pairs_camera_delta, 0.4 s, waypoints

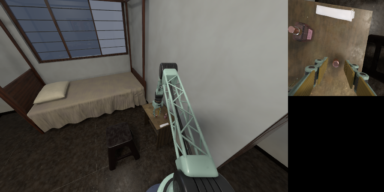R 178 260 1353, 0 80 59, -91 24 -33, 53. Camera 1605, 0 -80 -60

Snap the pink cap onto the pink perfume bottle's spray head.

position x=+0 y=+11 z=+8 rotation rx=+0.4 ry=+0.0 rz=+0.0
